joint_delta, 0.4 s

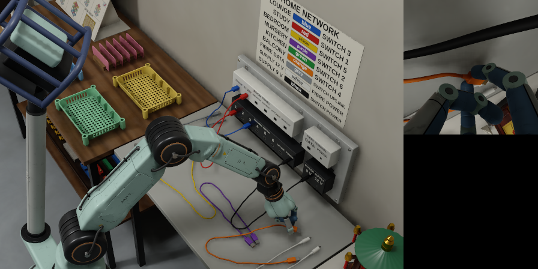R joints 15 26 95 -22 29 53, 557 -212 33, 27 -31 -91, 59 -69 41, 19, tips 0 28 102, 13 1 145, -12 1 144. Torso joints 114. Base. Camera -269 -919 1465, 40 59 -70, 83 -56 1

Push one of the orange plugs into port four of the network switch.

R502478488522531473501t500500501i475497485m525499485 B500500500
